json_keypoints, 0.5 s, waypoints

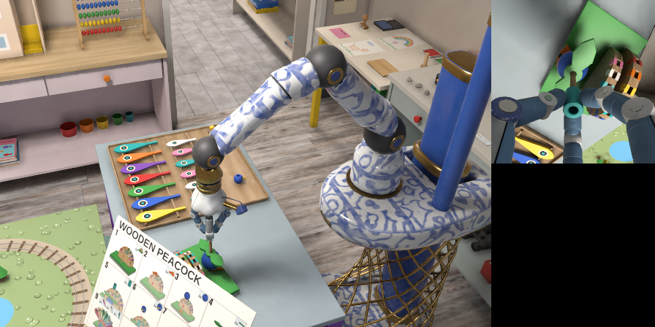R 569 39 165, 1 -1 -100, 98 21 1, 14, tips 0 -16 146, 14 8 146, -12 6 146. Base. Camera 836 960 1140, -29 -73 -62, -94 35 2
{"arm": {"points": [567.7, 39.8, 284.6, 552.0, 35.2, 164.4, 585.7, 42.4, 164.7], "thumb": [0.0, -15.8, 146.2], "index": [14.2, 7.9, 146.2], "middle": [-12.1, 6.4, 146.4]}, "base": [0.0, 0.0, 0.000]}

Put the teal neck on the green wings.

{"arm": {"points": [567.6, 39.8, 259.6, 558.9, 36.6, 139.5, 578.8, 40.9, 139.6], "thumb": [0.0, -10.4, 143.7], "index": [7.3, 4.1, 142.8], "middle": [-5.9, 2.0, 143.3]}}
